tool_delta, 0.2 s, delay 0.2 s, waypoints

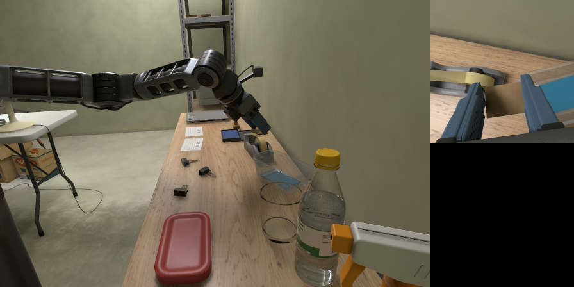R 115 227 700, 58 76 28, 43 0 -90, 43. Camera 361, -2 36 93, 100 5 0

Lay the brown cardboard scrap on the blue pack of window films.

R484584516506493493498
